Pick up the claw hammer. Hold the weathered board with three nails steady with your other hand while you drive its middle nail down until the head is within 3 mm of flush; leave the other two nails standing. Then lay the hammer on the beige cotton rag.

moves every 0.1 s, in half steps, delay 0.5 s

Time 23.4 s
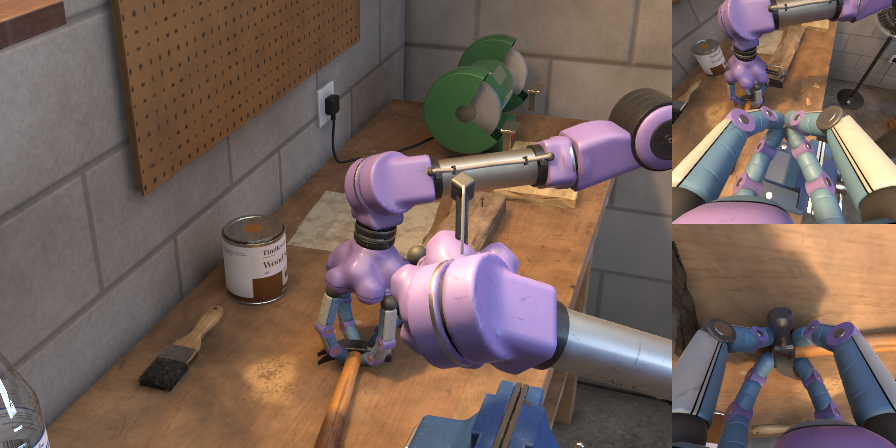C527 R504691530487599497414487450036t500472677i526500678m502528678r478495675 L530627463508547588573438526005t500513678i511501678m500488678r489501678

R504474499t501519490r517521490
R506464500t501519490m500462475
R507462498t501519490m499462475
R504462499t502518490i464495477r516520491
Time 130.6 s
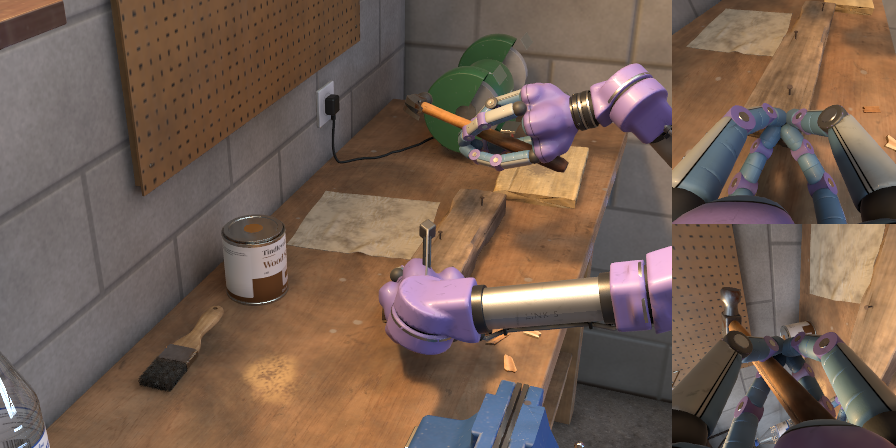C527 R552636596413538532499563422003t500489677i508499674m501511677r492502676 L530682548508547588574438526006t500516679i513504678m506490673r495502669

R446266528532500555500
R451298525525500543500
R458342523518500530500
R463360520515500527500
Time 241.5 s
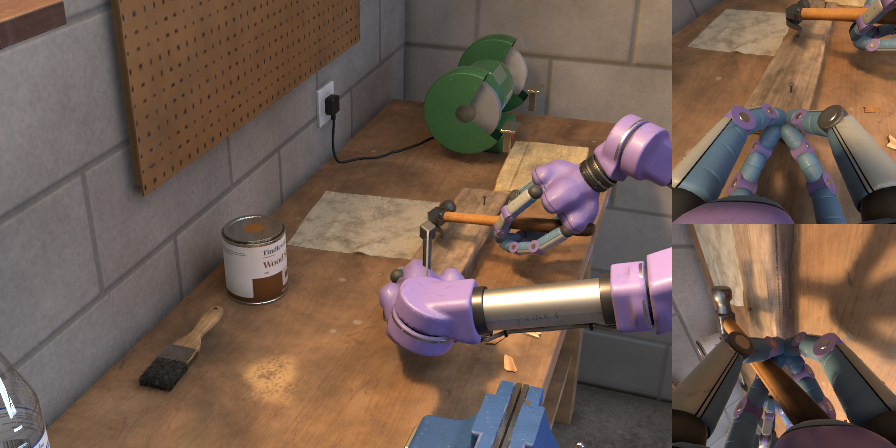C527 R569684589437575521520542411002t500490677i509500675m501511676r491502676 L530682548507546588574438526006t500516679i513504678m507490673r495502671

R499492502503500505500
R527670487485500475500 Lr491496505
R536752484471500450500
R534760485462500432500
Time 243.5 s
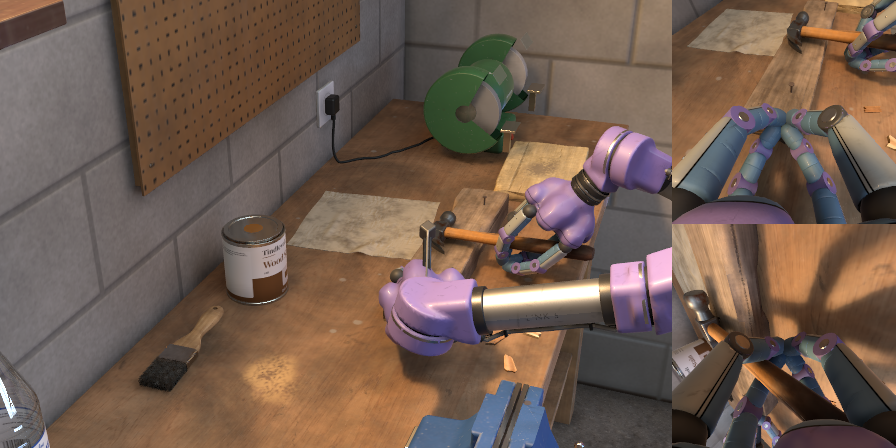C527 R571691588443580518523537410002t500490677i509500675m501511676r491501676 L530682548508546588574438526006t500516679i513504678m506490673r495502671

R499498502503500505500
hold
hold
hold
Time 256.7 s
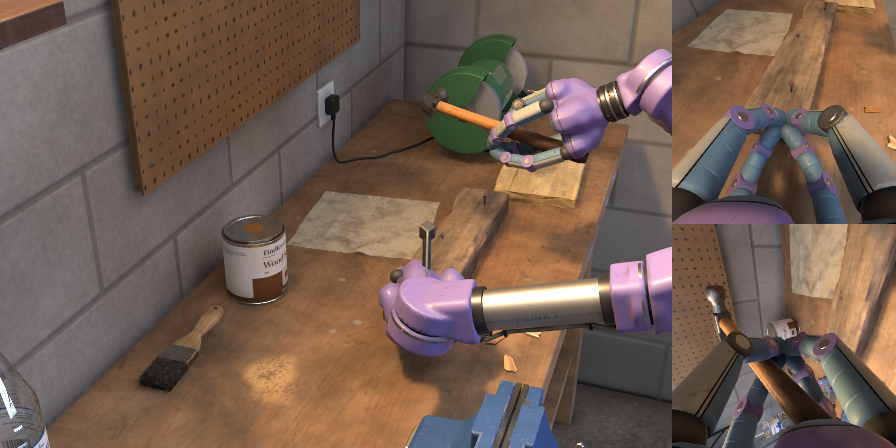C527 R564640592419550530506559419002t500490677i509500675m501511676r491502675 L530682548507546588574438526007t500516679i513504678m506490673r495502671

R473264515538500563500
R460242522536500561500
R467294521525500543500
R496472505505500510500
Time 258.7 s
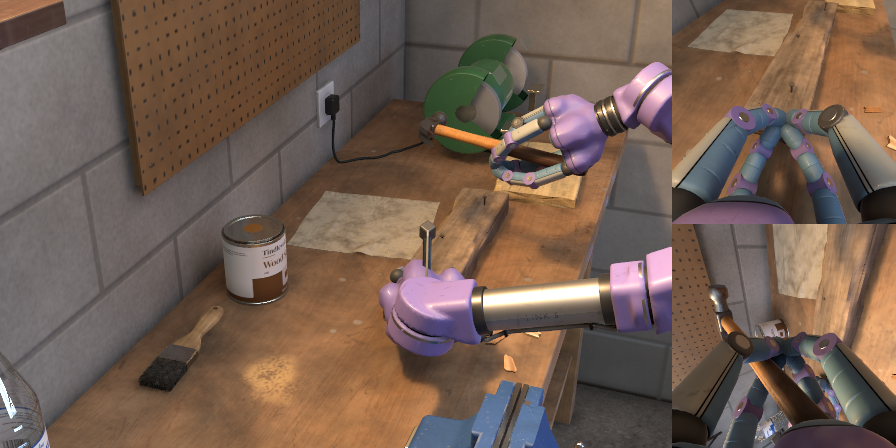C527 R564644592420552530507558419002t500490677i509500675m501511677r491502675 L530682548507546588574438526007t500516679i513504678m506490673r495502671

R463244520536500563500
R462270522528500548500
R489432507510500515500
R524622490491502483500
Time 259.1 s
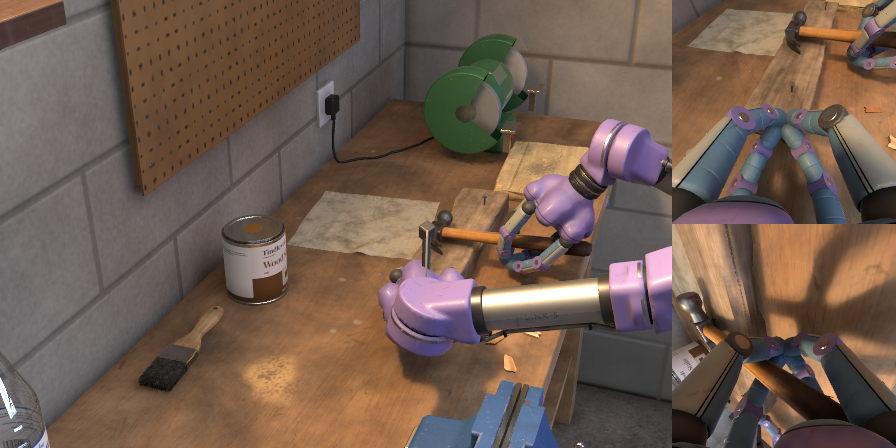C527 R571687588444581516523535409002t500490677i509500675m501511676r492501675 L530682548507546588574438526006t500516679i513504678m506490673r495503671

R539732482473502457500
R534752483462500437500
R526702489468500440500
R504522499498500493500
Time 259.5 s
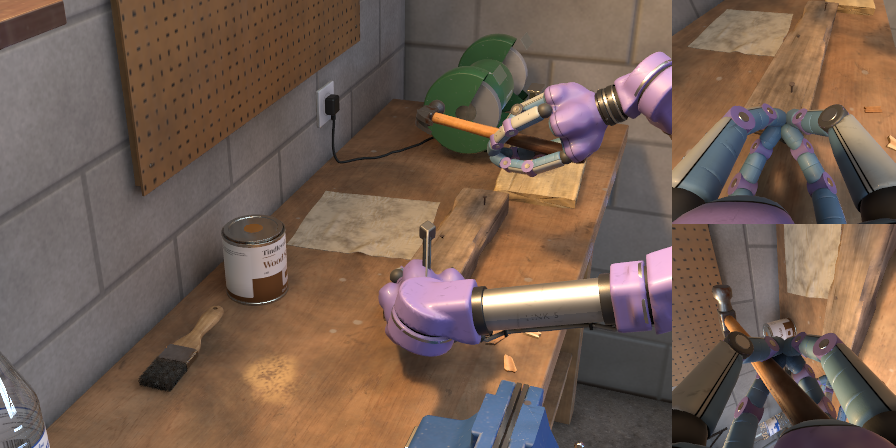C527 R563635592417547530505560420003t500489677i509500675m501511677r491502676 L530682548507546588574438526006t500516679i513504678m506490673r495502671

R483344509528500548500
R470260516535498565500m499474482
R458242523532500560500r524497483
R470326518520500537500
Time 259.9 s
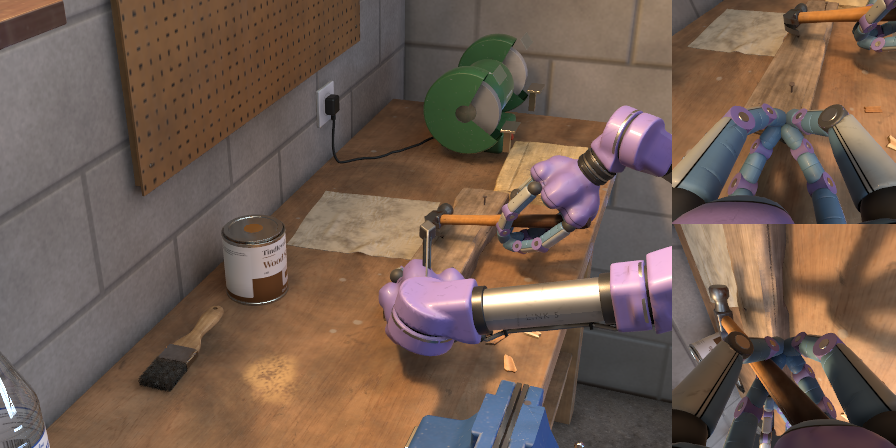C527 R570677589436574520520541411002t500490677i509500675m501512677r491502675 L530682548507546588574438526007t500516679i513504678m506490673r495502671

R504514499501502502500
R531678486484502470500
R537748482470500447500
R532752482462500432500
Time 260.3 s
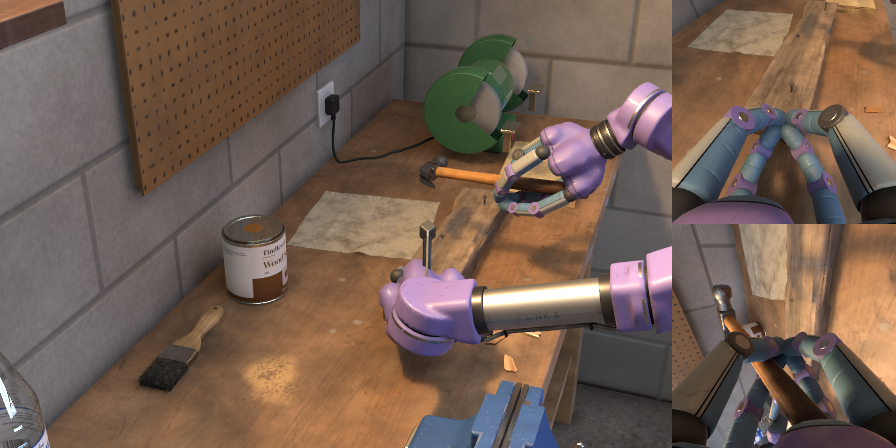C527 R566651591422557528510555417003t500490677i509500675m501512677r491503676 L530682548507546588574438526007t500516679i513504678m506490673r495502671

R519638493477500458500
R494436505511500520500
R478296512534498560500 Lt500495498
R467252519536500563500t500517488i477500483
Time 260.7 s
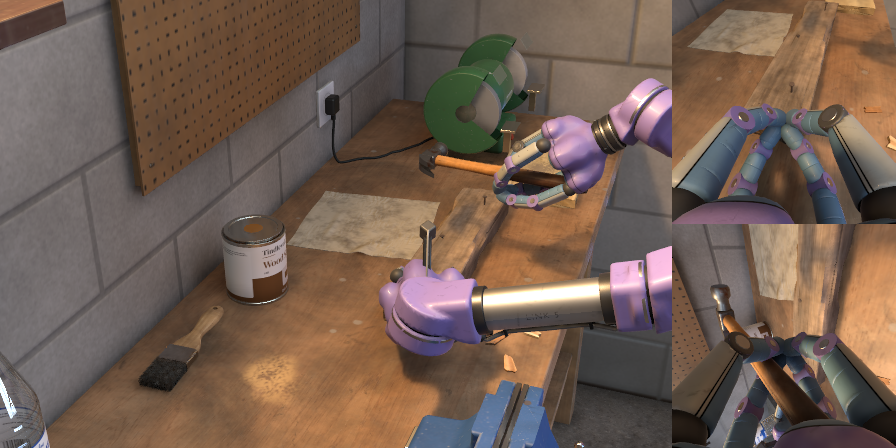C527 R567661590427563526513551415003t500490677i509500675m501512677r491503676 L530682548507546588574438526007t500516679i513504678m506490673r495502671

R460252524530500553500
R481394513514500523500
R519590493493502488500t500518488i476500482m499473480r525497482
R539718482476502460500t500519487i474500481m499472479r526498481
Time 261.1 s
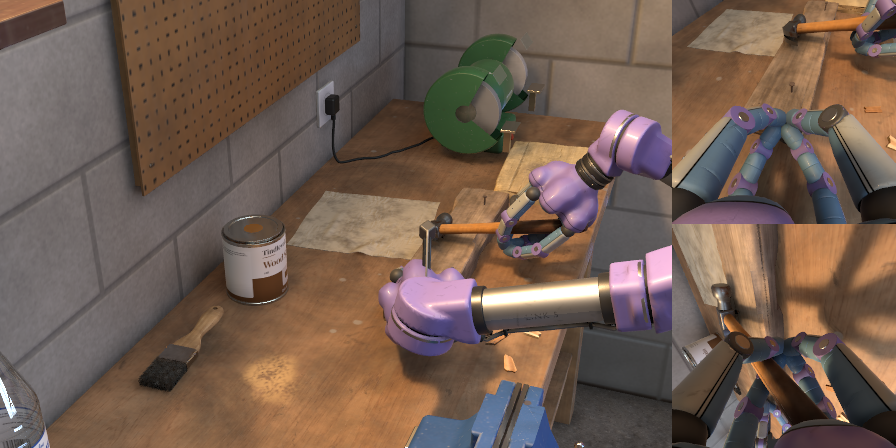C527 R569674589434572522519544412003t500490677i509500675m501512677r491503676 L530682548507546588574438526007t500516679i513504678m506490673r495502671

R537750482465500442500m499471479
R529732486463500435500
R521580492487500475500
R512402493516498530500
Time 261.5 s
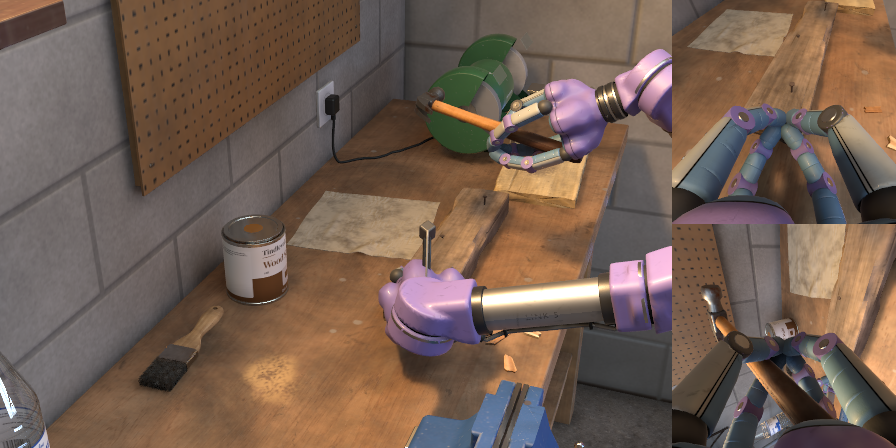C527 R564640592419550530506559419002t500489677i509500675m501511677r491502675 L530682548507546588574438526007t500516679i513504678m506490673r495502671

R508312494533498558500 Lt500495497
R502350499526500545500
R501430502514502523500
R498486506
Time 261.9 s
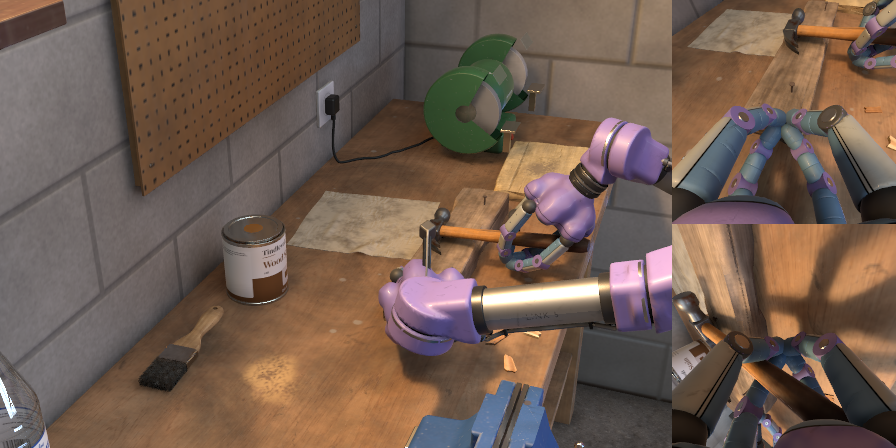C527 R572689588446583516524533409002t500489677i509500675m502511677r492501675 L530682548507546588574438526006t500516679i513504678m506490673r495502671

R499496502
hold
hold
R499498502
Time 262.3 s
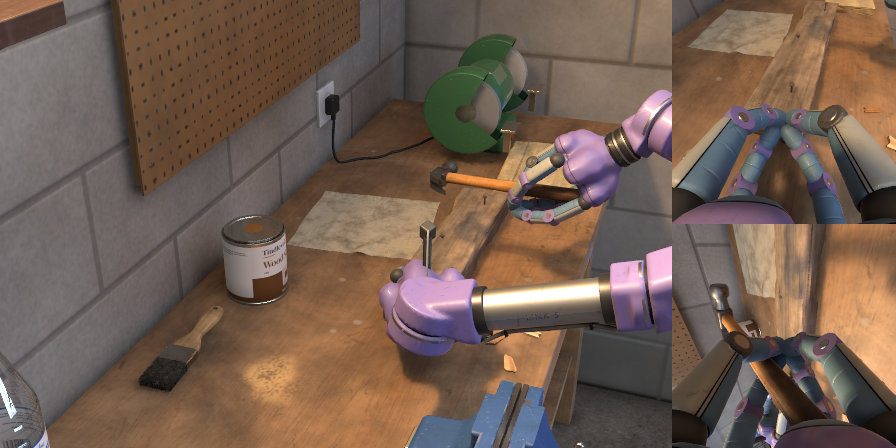C527 R572659587425560527513553416003t500489677i509500675m501511677r491503675 L530682548507546588574438526007t500516679i513504678m506489673r495502671

hold
hold
hold
hold
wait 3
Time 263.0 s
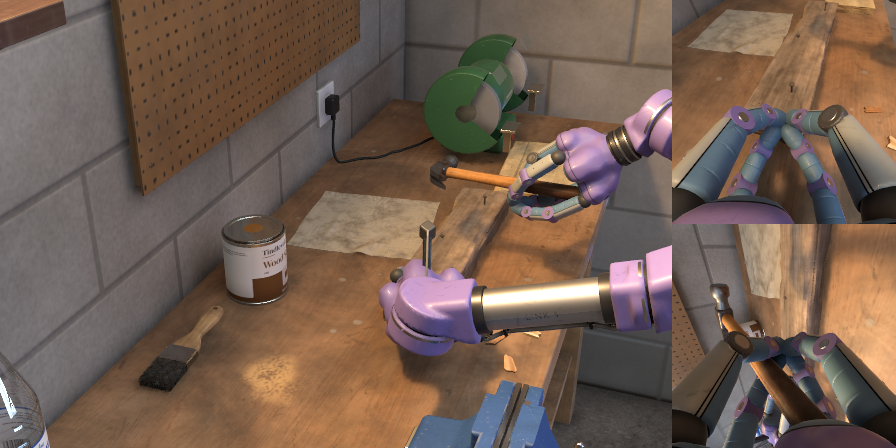C527 R572659588424560527512553416003t500489677i509500675m502511677r491503675 L530682548507546588574438526007t500516679i513504678m506489673r495502671

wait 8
Lm493494503
hold
Li497499499
hold
hold
hold
hold
Lm493495504
hold
hold
Li497498498
hold
hold
hold
hold
hold
hold
R497490503504500507500
R485452510511500520500
R470412518518500532500
R462390522524500540500
R467412521520500537500
R498536506505500510500
R531674488487500480500
R544744478472500452500
R541744481463500435500
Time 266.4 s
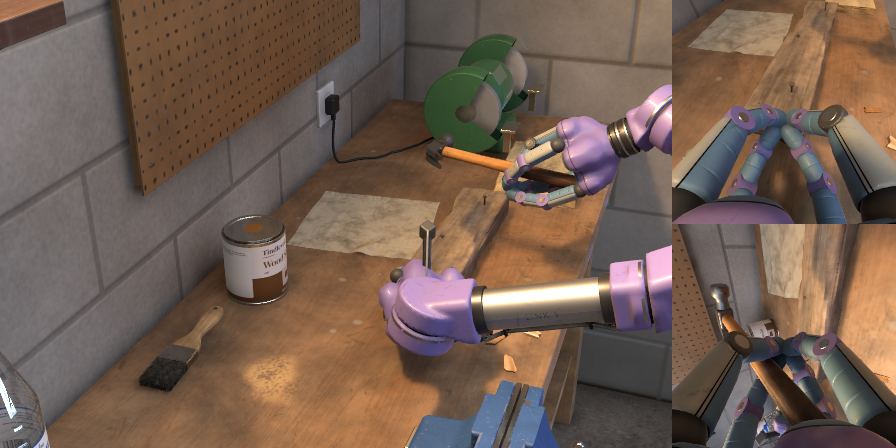C527 R569649590419549530506559419003t500489677i509500675m502511677r491503675 L530682548507546588574438526007t500516679i513504678m506489673r495502671

R526664489471500450500
R499482504503500505500
R475328513530500553500
R461254520538500563500
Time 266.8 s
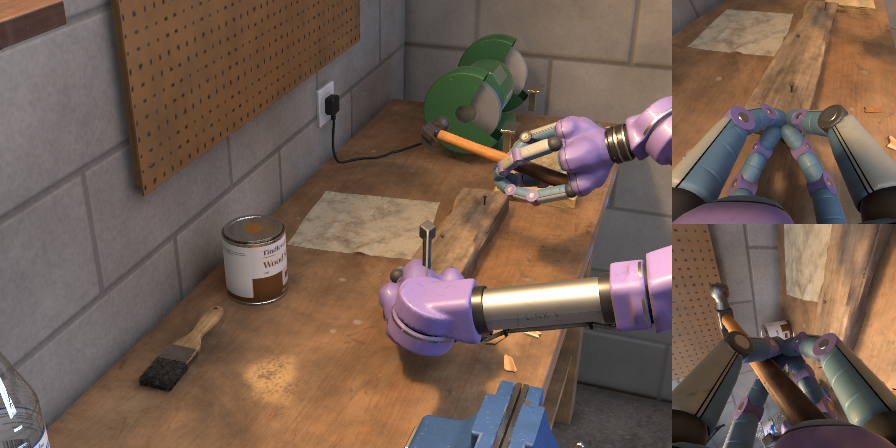C527 R567656590416545532503561421003t500489677i509500675m502511677r491503675 L530682548507546588574438526007t500516679i513504678m506489673r495502671

R453238524534500556500
R480386513513500525500
R521600494493500488500
R543732481475502457500
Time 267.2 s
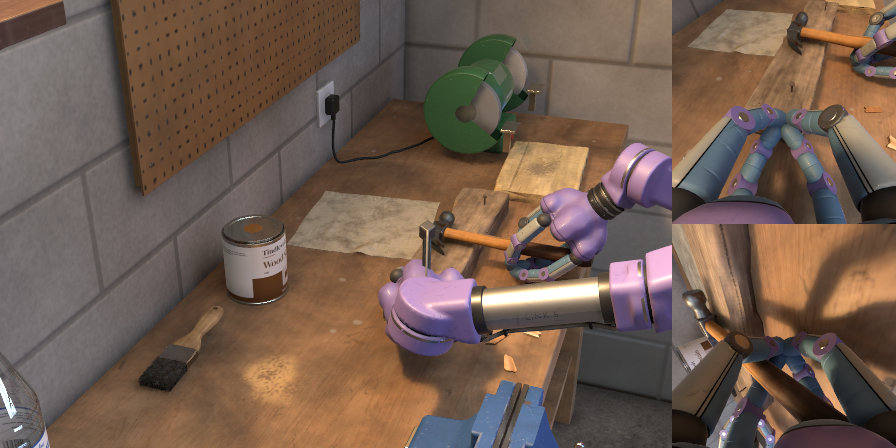C527 R573686588430568523516546413002t500489677i509500675m502511677r492502675 L530682548507546588574438526007t500516679i513504678m506490673r495502671

R542752479462502437500
R530692484465500442500m498472479
R504522501498498493500
R480352513528498548500
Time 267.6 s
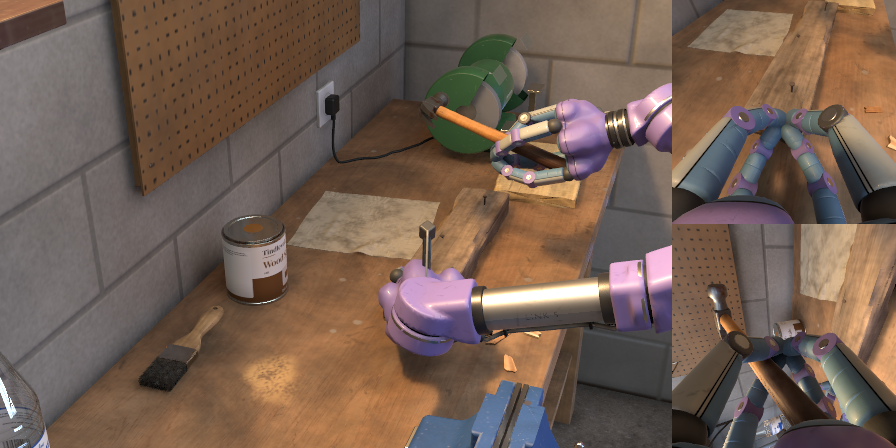C527 R565642592413537533499565424002t500489677i509500675m502511677r492502675 L530682548507546588574438526007t500516679i513504678m506490673r495502671

R463264518537500565500
R453232526534502560500 Lm493495503
R473346515
R513556498497500495500
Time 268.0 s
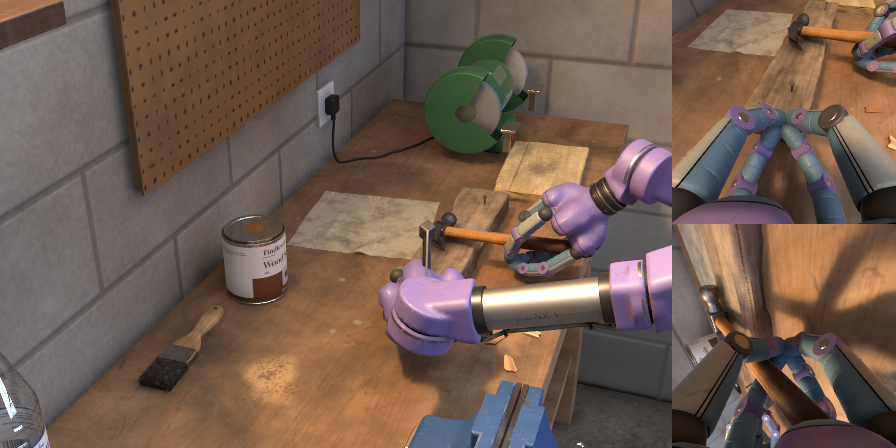C527 R573690587435573521519543411002t500489677i509500675m502511677r492501675 L530682548507546588574438526007t500516679i513504678m506490673r495502671

R538714484478500460500t500520487
R541754481466500440500 Li497499499
R535720481462500437500
R511558497489500482500t500519487
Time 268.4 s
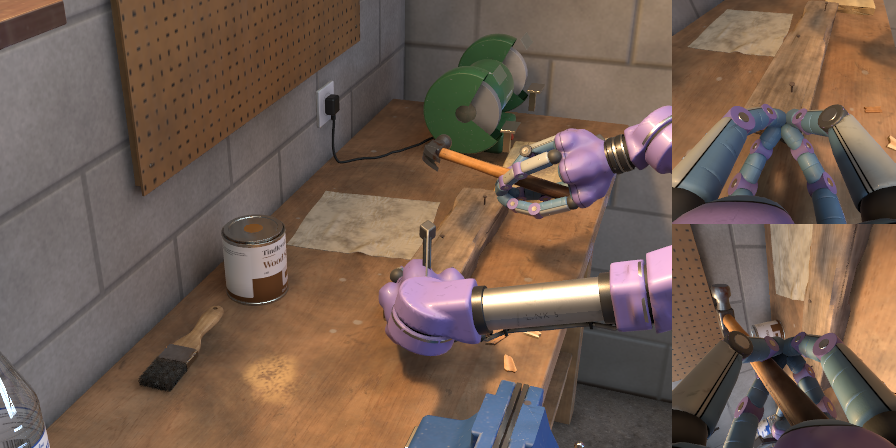C527 R567655590416545531503561421003t500489677i508500675m502512677r492503675 L530682548507546588574438526007t500516679i513503678m506489673r495502671

R485376510522500538500i475500482m498472480r525498482
R466274517538500563500t500519488m498473481r524498482
R453236524536500563500t500518488
R467312519524500540500i476500483
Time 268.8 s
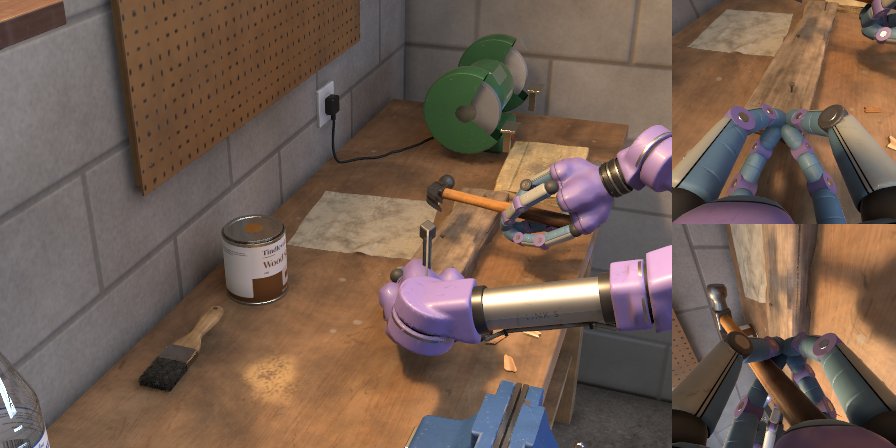C527 R571678589426562526513551415002t500490677i509500675m502512677r492502675 L530682548507546588574438526007t500516679i513503678m506489673r495502671

R504512499501500502500m498473481r524497483 Li497498498
R536690486482502468500
R544754480467502442500
R537738480460500432500
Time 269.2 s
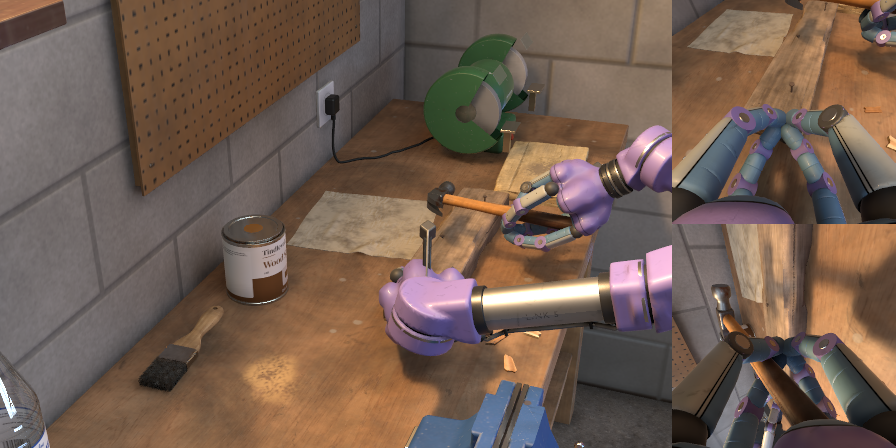C527 R571672589423558528510554416003t500489677i509500675m502512677r492503675 L530682548507546588574438526007t500516679i513504678m506489673r495502671

R524606488481498467500
R509430497514498523500i477500483r523498483
R501324498532500555500m498474482
R497350503528502548500r523497484
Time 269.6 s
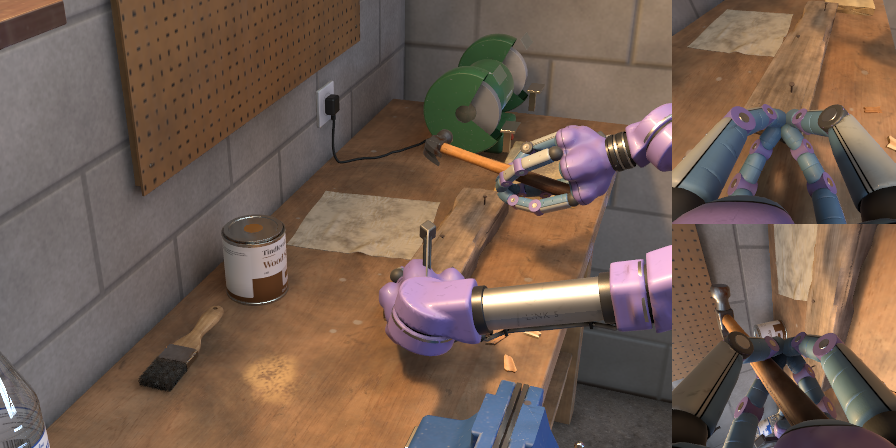C527 R567654591416544532502562421003t500489677i509500675m501512677r491503675 L530682548507546588574438526007t500516679i512503678m506489673r495502671

R501430504516502524500
R499486504506500508500t500518488
hold
hold
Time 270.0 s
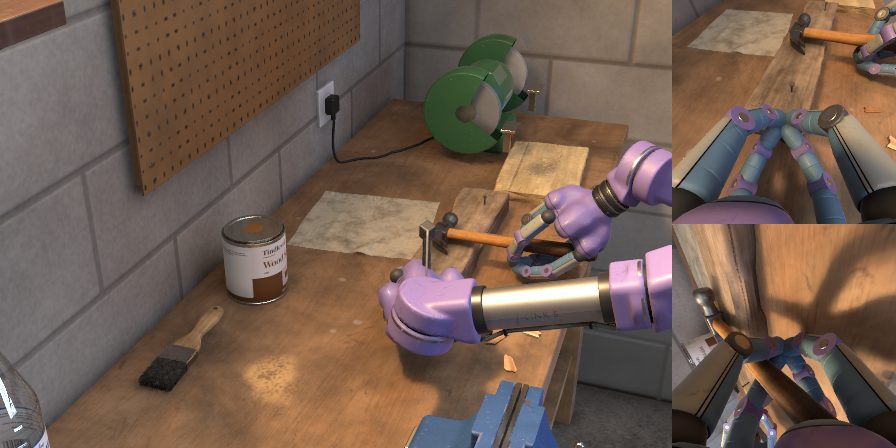C527 R574683587429566524516548414003t500489677i509500675m502512677r492503675 L530682548507546588574438526007t500516679i512503678m505489673r495502671

hold
hold
hold
hold
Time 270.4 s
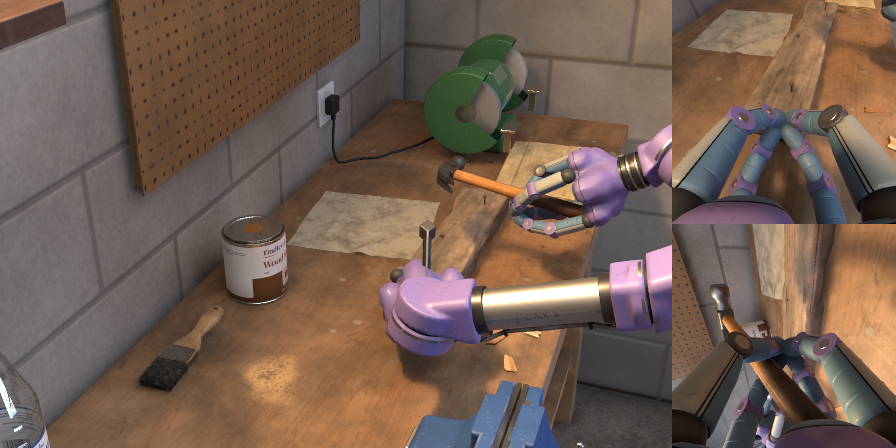C527 R574664587418548531505560420003t500489677i509500675m501512677r491503675 L530682548507546588574438526007t500516679i512503678m505489673r495502671

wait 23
Lm494496504
hold
hold
Lm494495503
hold
hold
hold
hold
hold
hold
R463444520507500512500
R428390539513500520500
R411364547516500524500
R426390539513502520500
R485506510500500500500
R550638479488500478500
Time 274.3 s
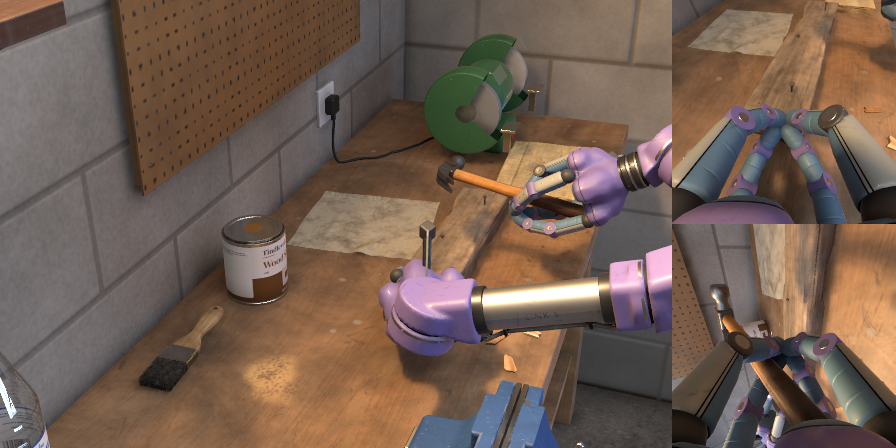C527 R573663587418548531505560420003t500489677i509500675m501512677r491503675 L530682548507546588574438526007t500516679i513503678m505489673r495502671

R589722460475500457500
R601756448463500435500
R574690461468500445500
R493478504504500507500
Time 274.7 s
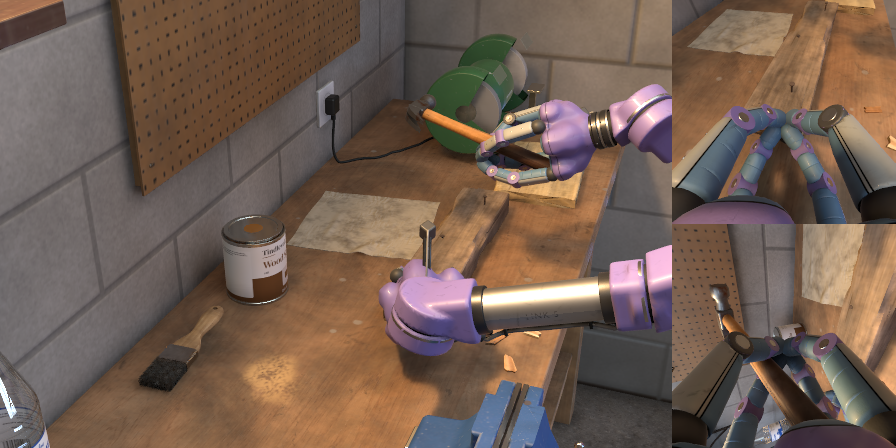C527 R559642595413536534498565424003t500489677i509500675m501512677r491503675 L530682548507546588574438526007t500516679i513503678m506489673r495502671

R425304542533500558500
R404254549536500561500
R410268542529500548500
R458390521514500523500
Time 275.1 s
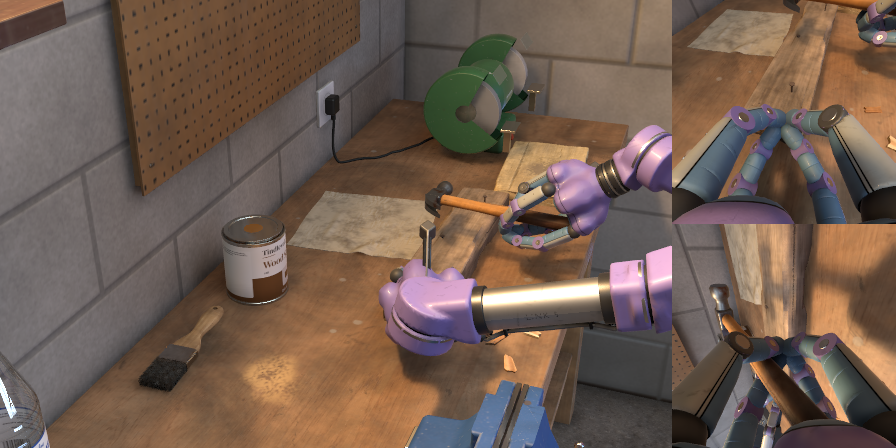C527 R573681588429565525515550414003t500489677i509500675m501512677r491503675 L530682548507546588574438526007t500516679i513503678m505489673r495502671

R528560490495500494500
R577686466482500470500
R596740451468500445500
R594744449462500432500
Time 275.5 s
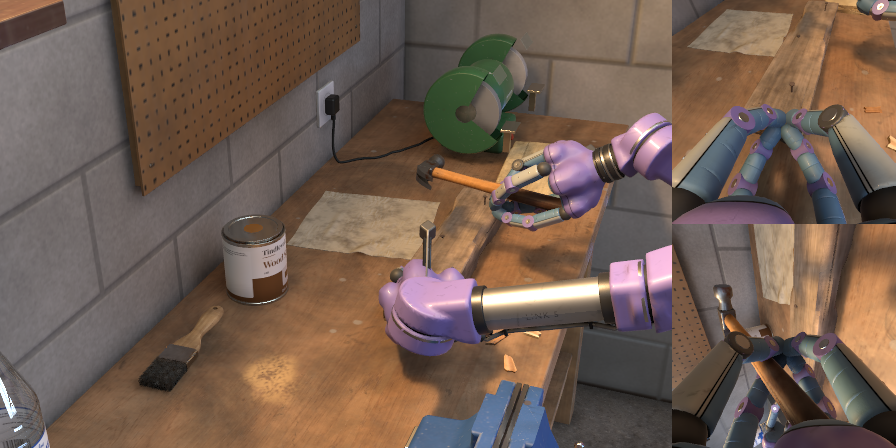C527 R563657593417546532504561421003t500489677i508500675m501512677r491503676 L530682548507546588574438526007t500516679i513503678m505489673r495502671

R527570485489500480500
R445354532526500545500
R406258549538500563500i477500484
R405254547532500555500t500517489
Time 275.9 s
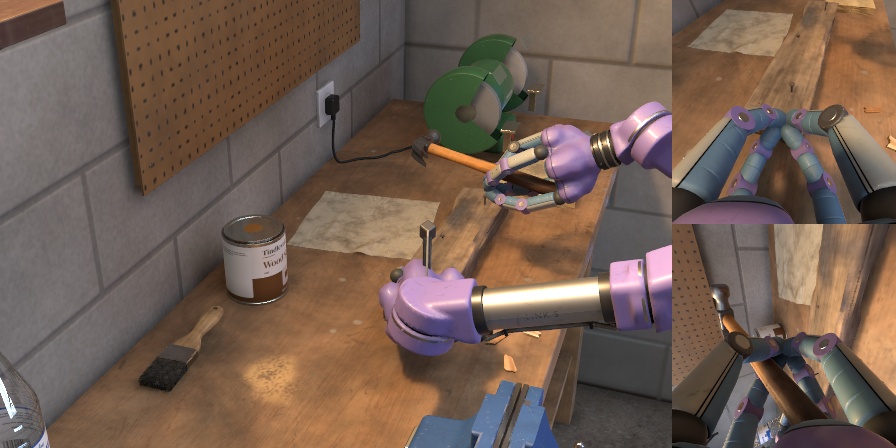C527 R565661592418549531505560420003t500489677i508500675m501512677r491503676 L530682548507546588574438526007t500516679i513503678m505489673r495502671

R433328535521500535500
R499488502503500505500
R558640473487500480500
R590726458474500455500
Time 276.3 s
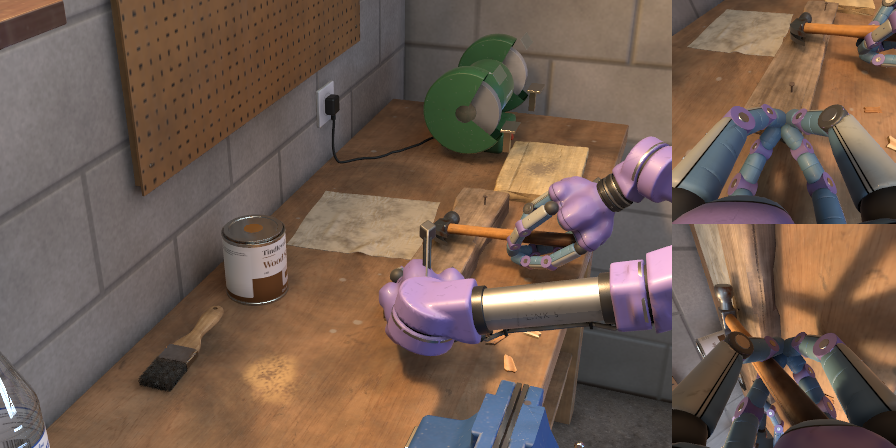C527 R571676589425560527512553416003t500489677i508500675m502512677r491504676 L530682548507546588574438526007t500516679i513503678m506489673r495502671

R601758448460500432500
R560650468476500455500
R473430515514500523500i478500484m499474482r523497484
R414282545536500561500 L508516500
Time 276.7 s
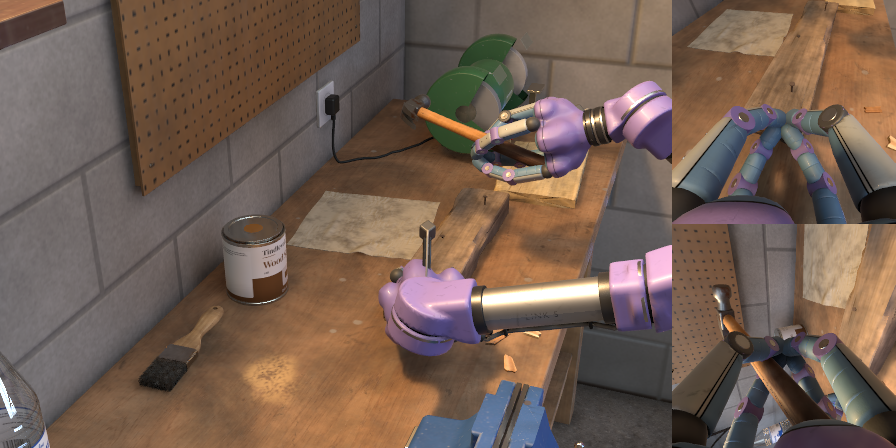C527 R559645595414539533499564424003t500489677i508500675m501512677r491503676 L530682548507546588574438526007t500516679i513503678m506489673r495502671

R402250548534498560500
R417282542526500545500t500517489i478500485m498475482
R473422515509500517500
R539590482493500488500
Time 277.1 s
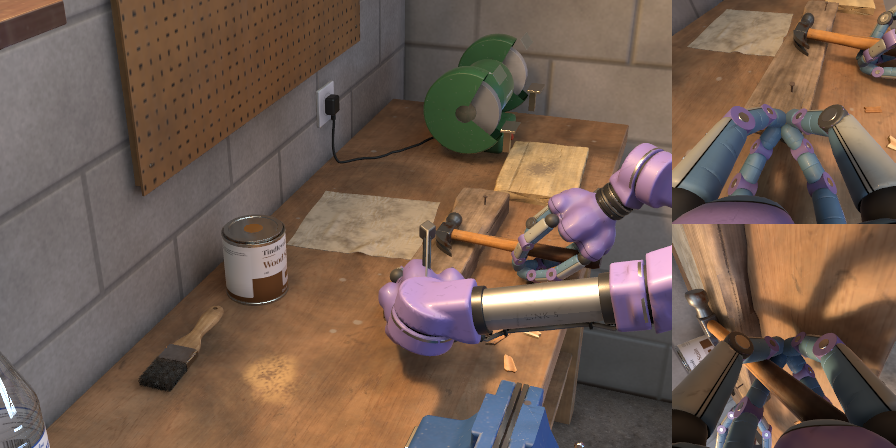C527 R576689587434572522518544412003t500489677i508500675m501512677r492502675 L530682548507546588574438526007t500516679i513503678m505489673r495502671

R582704464479500465500
R596748451466502440500 L508516500i497499499
R592726450463500435500
R548552472490498485500
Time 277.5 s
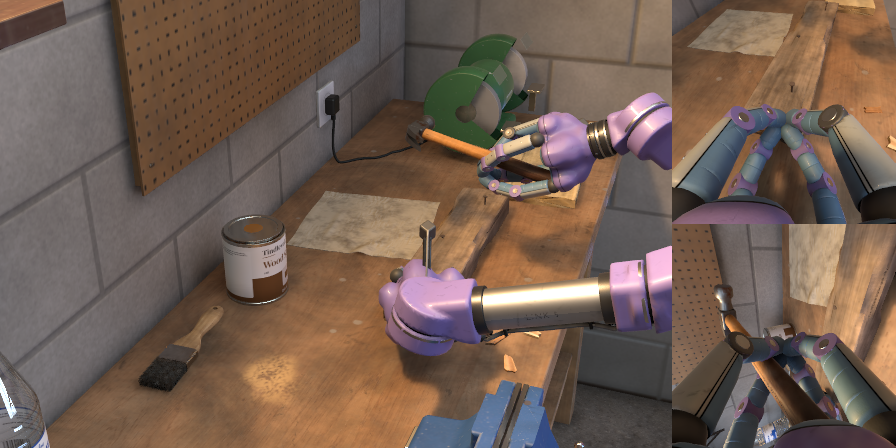C527 R558643596414537534499565424003t500489677i508500675m502512677r491504676 L530682548507546588574438526007t500516679i513503678m505489673r495502671

R500372500522498540500
R481320509532500555500
R485384510523502536500m498474482 Lm493495503
R496466505
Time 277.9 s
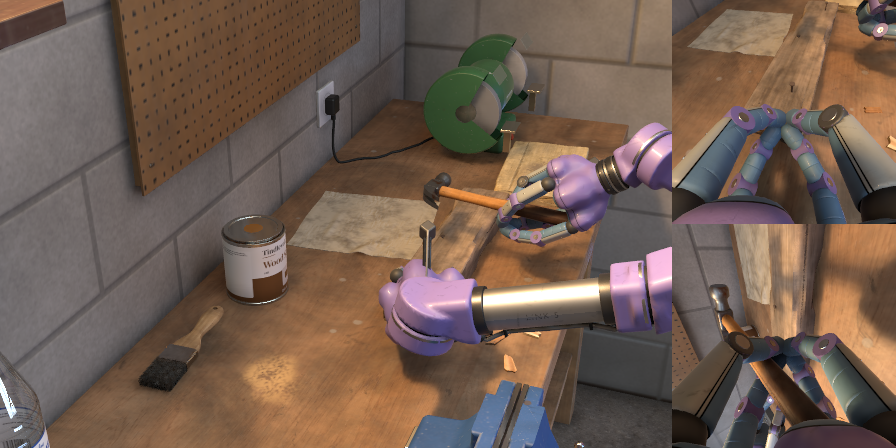C527 R572678589427562527513552415003t500489677i508500675m501512677r491503676 L530682548507546588574438526007t500516679i513503678m505489673r495502671

R498496501503500505500i478500484 Li497498498
hold
hold
hold
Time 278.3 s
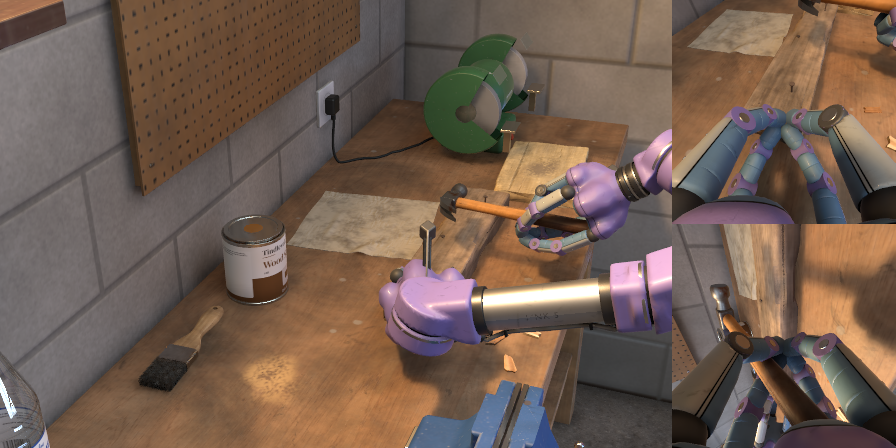C527 R576668586421553529508557418003t500489677i508500675m502512677r491503675 L530682548507546588574438526007t500516679i512504678m506489673r495502671

hold
hold
hold
hold
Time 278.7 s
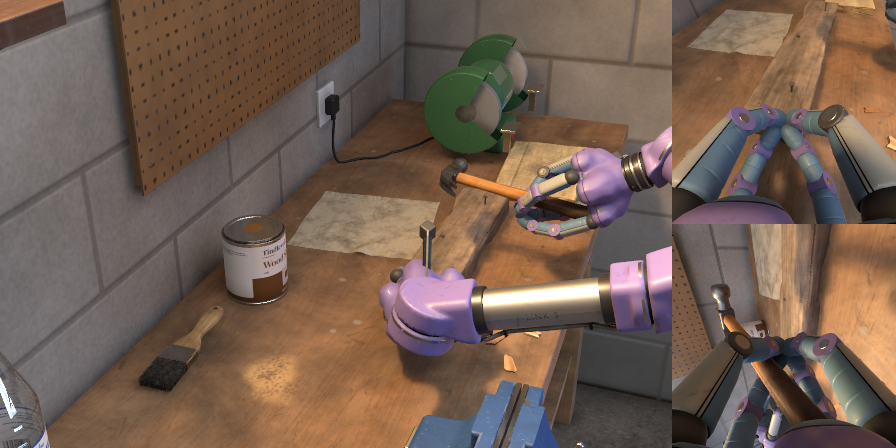C527 R575664587419549531506560420003t500489677i508500675m502512677r491503675 L530682548507546588574438526007t500516679i512503678m505489673r495502671

hold
hold
hold
hold
hold
hold
hold
hold
hold
hold
hold
hold
hold
hold
hold
hold
hold
hold
Lm494496504r492497506
hold
hold
Lr492497505
hold
hold
Lm493495503
hold
hold
hold
hold
hold
hold
Lr491496505
Li497499499
hold
hold
Lt500496498
hold
hold
hold
hold
hold
hold
hold
hold
hold
hold
hold
Li497498498
hold
hold
hold
hold
hold
hold
hold
hold
hold
hold
hold
hold
hold
hold
hold
hold
hold
hold
hold
Lm493494503
hold
hold
Lm493495503
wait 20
Lm494495503
hold
hold
hold
Lr491497505
hold
hold
hold
Lt500495497
hold
Lm494496504
hold
R502504509499500502500
R506514521495500494500 Lm494495503
R510520530495500490500
R510520530493500489500
R510520528493502489500
R510520530493502488500
R510520530493500488500
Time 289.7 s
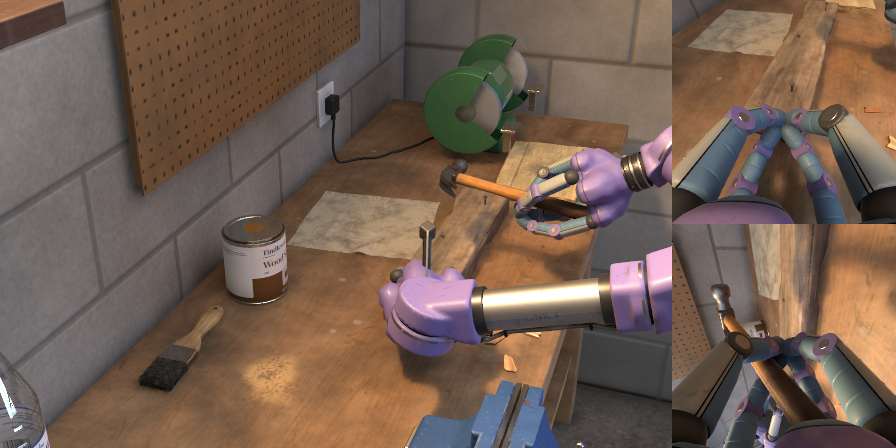C527 R576665588419550531506559419003t500489677i508500675m502512677r491503675 L530682548507546588574438526007t500516679i513504678m505490673r495502671

R510520530493500489500
R510520528495500490500
R510520528495500488500
R508522521495500488500
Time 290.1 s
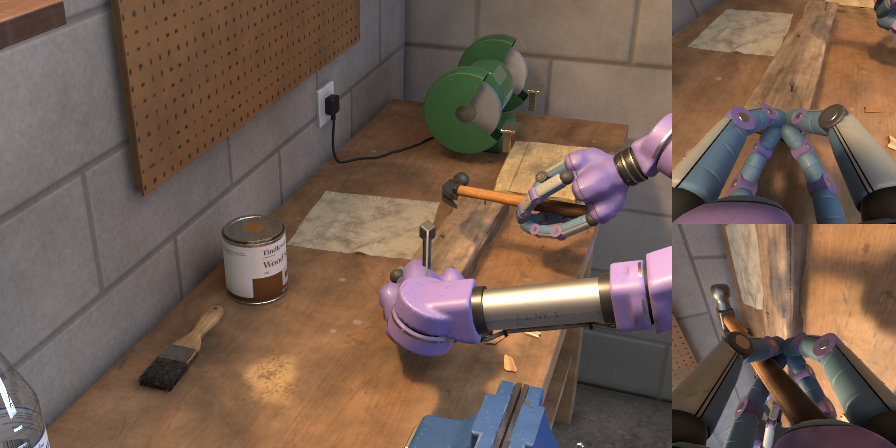C527 R578670594425560528511552416003t500489677i508500675m502512677r491503675 L530682548507546588574438526007t500516679i513503678m506489673r495502671

R505522510495500488500
R502522501495500488500
R502524499495500488500
R502526499496500486500
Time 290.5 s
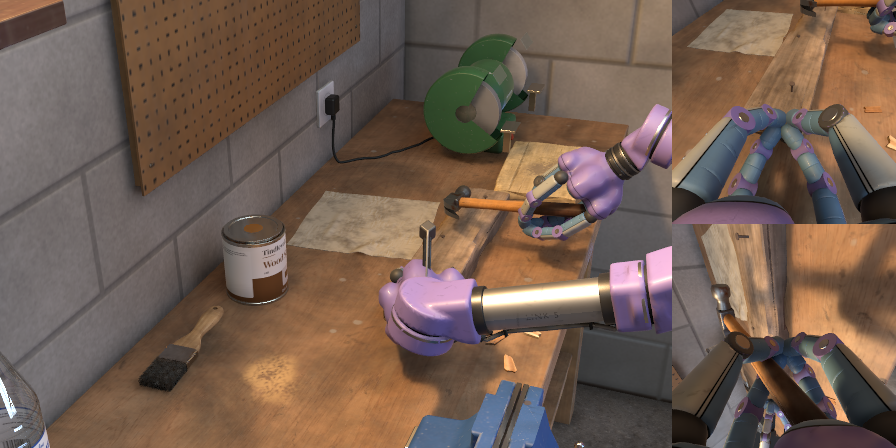C527 R580676600432569524516546413003t500489677i508500675m502512677r491503675 L530682548507546588574438526007t500516679i513503678m506489673r495502671

R502528501494500486500 Lt500496498
R501528498494500486500
R501528498494500486500
R501520498495500488500
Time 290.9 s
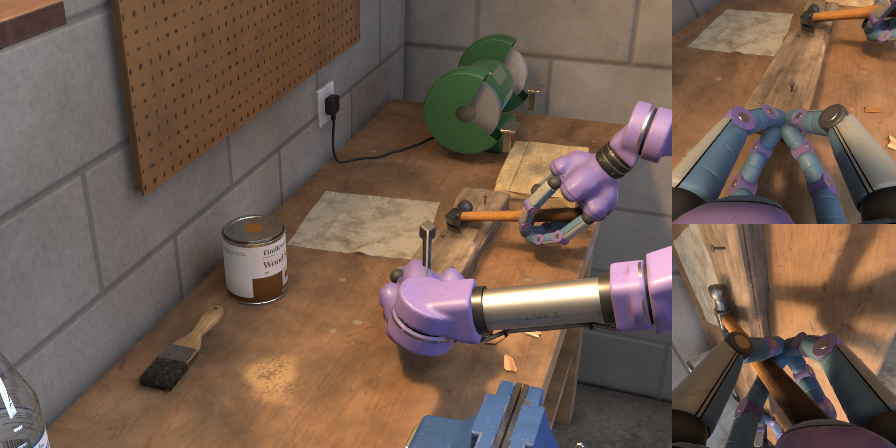C527 R582680602439576521520540411003t500489677i508500675m502512677r491503675 L530682548507546588574438526007t500516679i513503678m506489673r495502671

R499510502
hold
hold
R498500499499500498500
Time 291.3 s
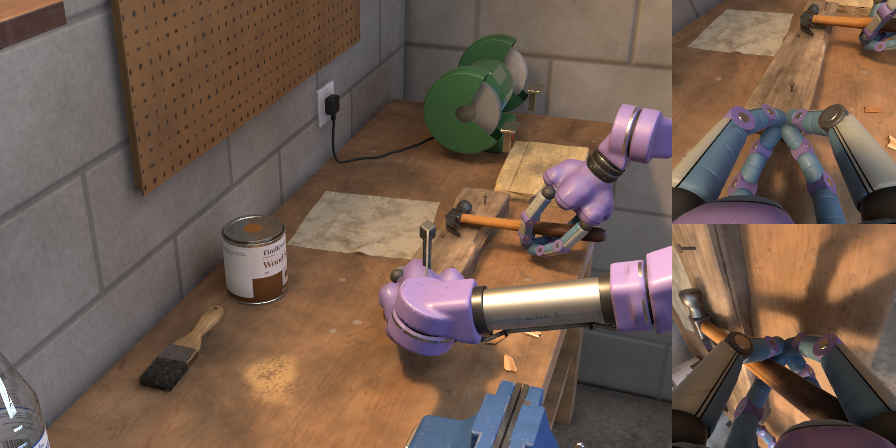C527 R583687601448584517524534409003t500489677i508500675m502512677r491503675 L530682548507546588574438526007t500516679i513503678m506489673r495502671

Rr522499484
hold
R500500500
Rt500515491i481500487m499478485r519499487
Rt500506496i492500495m499490494r508500495
